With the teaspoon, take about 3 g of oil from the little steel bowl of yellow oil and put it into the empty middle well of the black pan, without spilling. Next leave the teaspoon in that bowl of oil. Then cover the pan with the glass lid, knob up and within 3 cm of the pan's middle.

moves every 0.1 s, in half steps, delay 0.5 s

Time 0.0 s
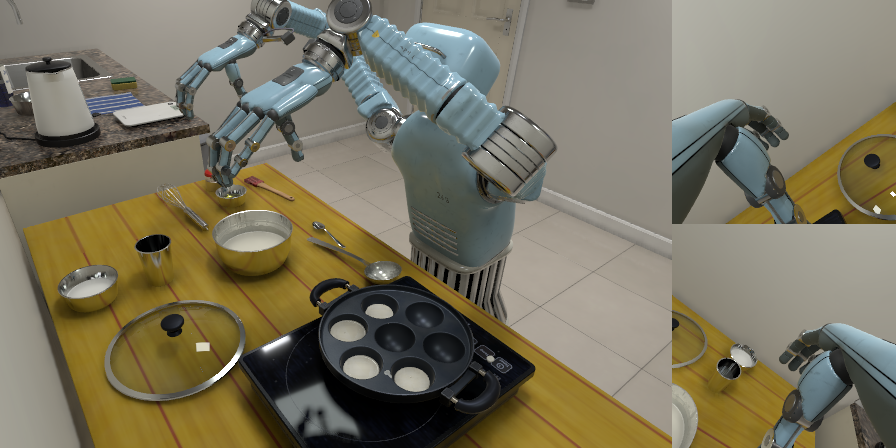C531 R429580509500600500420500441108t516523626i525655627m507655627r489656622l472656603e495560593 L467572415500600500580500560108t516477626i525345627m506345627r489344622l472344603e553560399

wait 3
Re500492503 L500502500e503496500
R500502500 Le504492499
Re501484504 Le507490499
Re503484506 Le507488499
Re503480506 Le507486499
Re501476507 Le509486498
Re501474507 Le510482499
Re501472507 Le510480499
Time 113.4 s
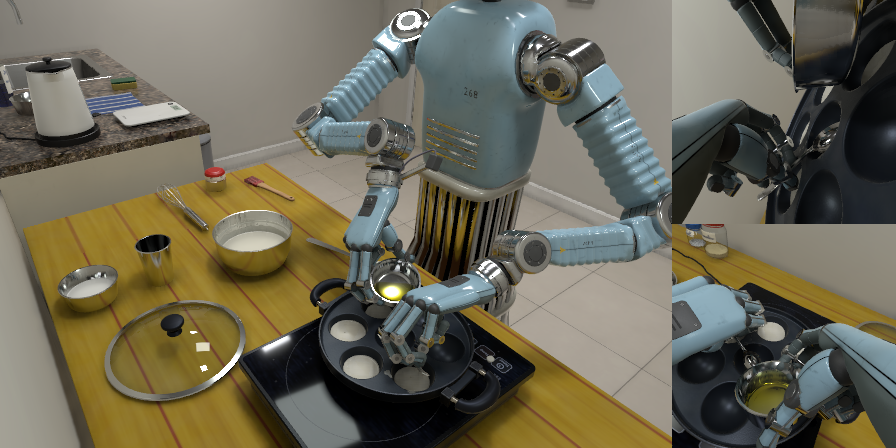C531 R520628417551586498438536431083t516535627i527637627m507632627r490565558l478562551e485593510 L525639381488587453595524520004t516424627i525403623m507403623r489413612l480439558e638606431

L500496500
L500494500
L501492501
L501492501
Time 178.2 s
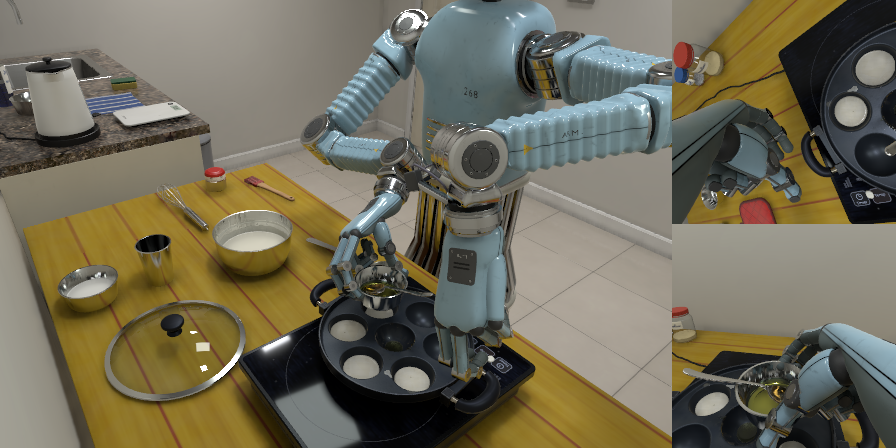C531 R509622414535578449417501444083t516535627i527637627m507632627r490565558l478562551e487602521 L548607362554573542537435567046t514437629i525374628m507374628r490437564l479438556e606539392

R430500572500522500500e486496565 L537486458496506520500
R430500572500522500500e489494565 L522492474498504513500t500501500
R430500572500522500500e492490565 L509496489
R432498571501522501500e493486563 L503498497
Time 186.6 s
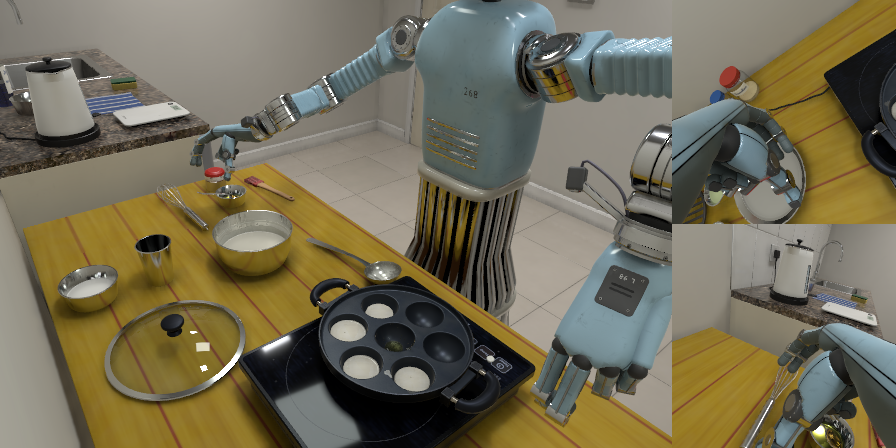C531 R417622517474590465416497555103t516529627i526649628m507649627r491563571l479561563e487594584 L563602342533588534561453564050t514441629i525374628m507374628r490437564l479438556e627532399

R498494415509468498500
R499498411509468498500
R501502407510468499500
R503506402511470500500
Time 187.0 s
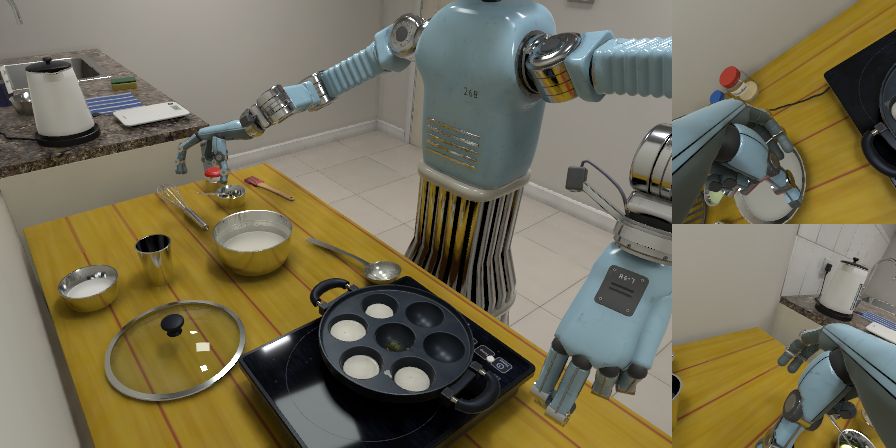C531 R416619503486593466406498534103t516529627i526649628m507649627r491563571l479561563e480590577 L563602342533588534561453564050t514441629i525374628m507374628r490437564l479438556e627532399

R506510400511470500500e480494431
R507512396513470502500e483490429
R507512396511470503500e488492424
R507512398510470502500
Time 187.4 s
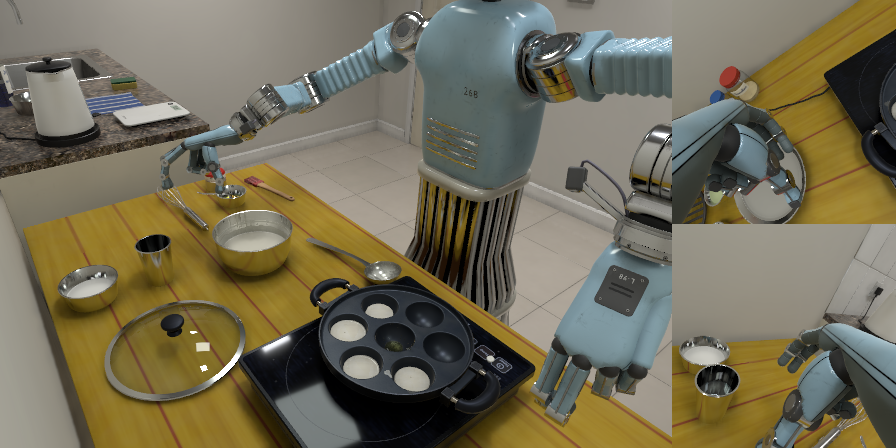C531 R416618483496596472400498510103t516529627i526649628m507649627r491563571l479561563e475589565 L563602342533588534561453564050t514441629i525374628m507374628r490437564l479438556e627532399

R507512398511472500500
R507514398513472502500
R508516400511470503500
R508524408508472503500
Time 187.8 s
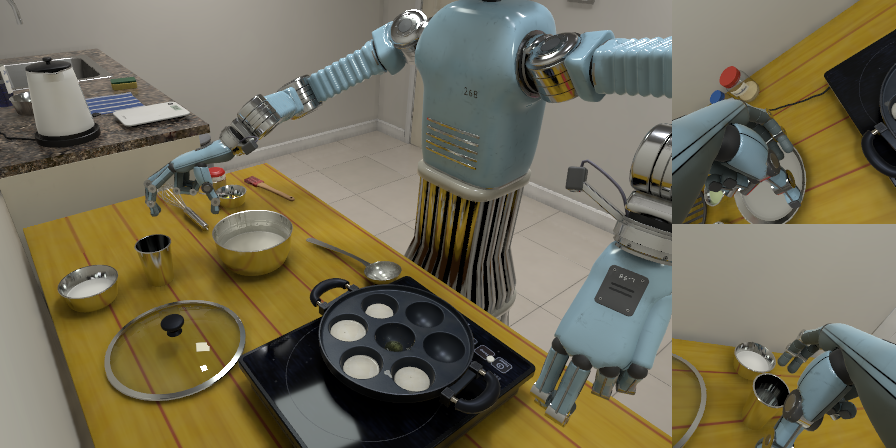C531 R417621461500598482401497486103t516529627i526649628m507649627r491563571l479561563e471587549 L563602342533588534561453564050t514441629i525374628m507374628r490437564l479438556e627532399

R506532418507476502500
R507542428506478503500
R507548437504480504500
R505552446504482504500
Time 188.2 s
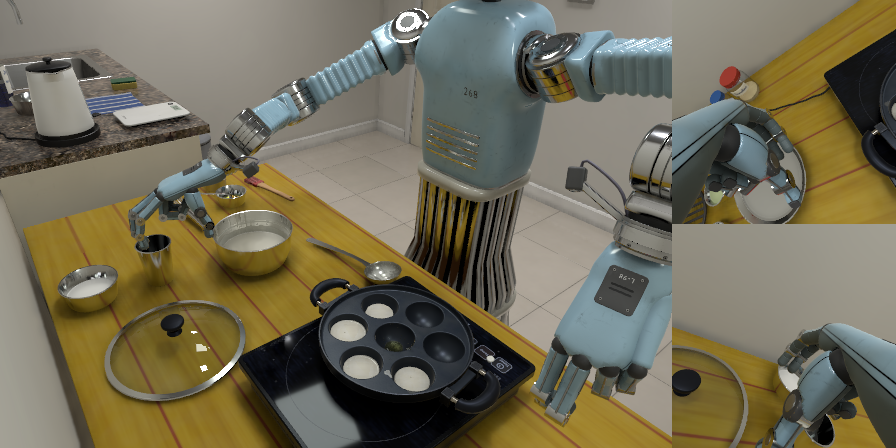C531 R419624439502600492407499464103t516529627i526649628m507649627r491563571l479561563e471584531 L563602342533588534561453564050t514441629i525374628m507374628r490437564l479438556e627532399

R505552455503486503500
R506540468501490501500
R504526480501494501500
R502514493
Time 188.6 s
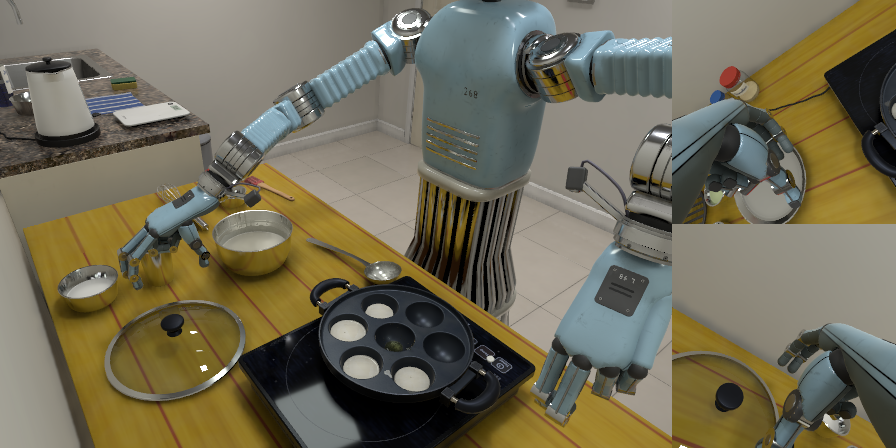C531 R420634421501600498415500447103t516529627i526649628m507649627r491563571l479561563e475583516 L563602342533588534561453564050t514441629i525374628m507374628r490437564l479438556e627532399

R501504499499498501500
hold
hold
hold
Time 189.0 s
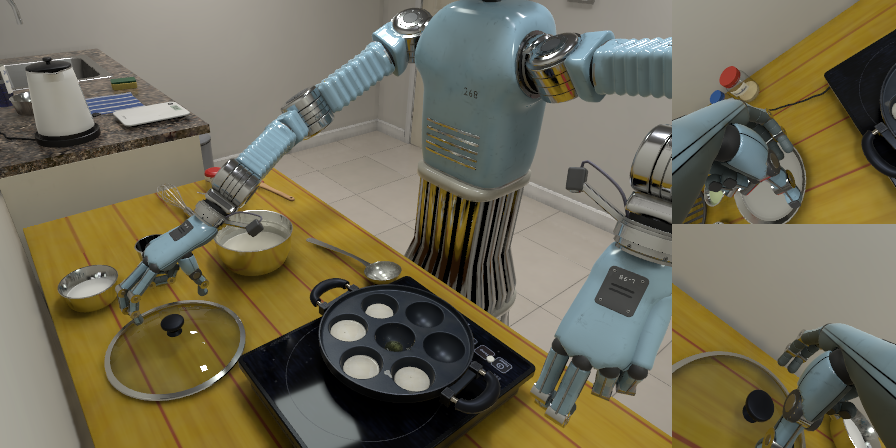C531 R421641414500600501419501441103t516529627i526649628m507649627r491563571l479561563e480583506 L563602342532588534561453564050t514441629i525374628m507374628r490437564l479438556e627532399

R499504501t500502501i500496500m500495500
R499508501t500502502
R500512500t500504500i500496500m500495500
R499516501t500506499i500496499m500495500
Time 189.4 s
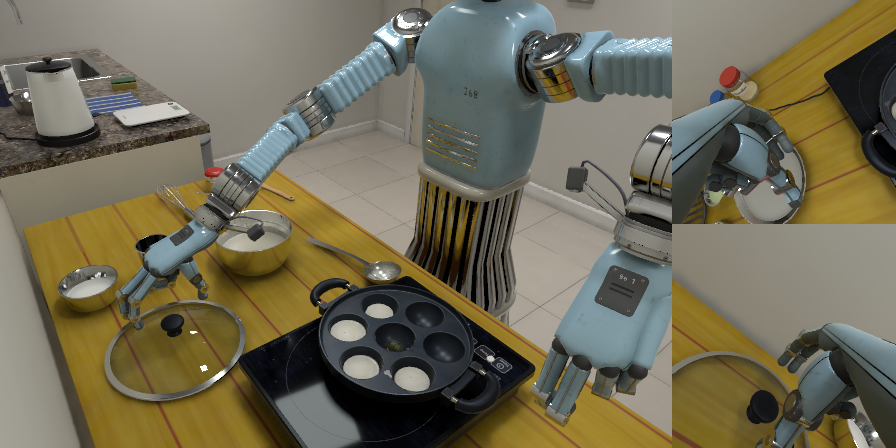C531 R421642414500600500420500440103t516529627i526649628m507649627r491563571l479561563e480583506 L563602342532588534561453564050t514441629i525374628m507374628r490437564l479438556e627532399

R497520500500502500500i500496500m500495500
R497522500t500502499i500495500m500495500
R497522500i500495500m500495500
R497520500t500503499i500495500m500495500
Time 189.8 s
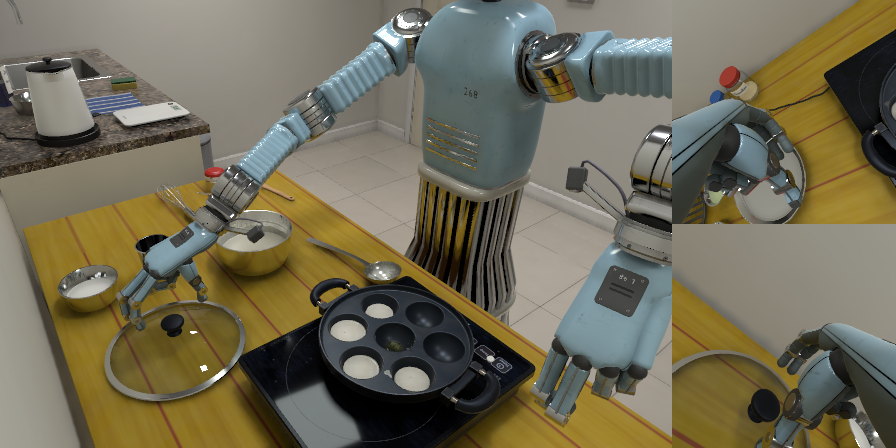C531 R420643414500600500420500440096t516532628i526645628m507644627r491563571l479561563e481583505 L563602342532588534561453564050t514441629i525374628m507374628r490437564l479438556e627532399

R500518500t500504500i500495500m500495500
R499516501t500505500i500495500m500495500
R499510501t500505500i500495500m500495500
Rt500505500i500495500m500495500
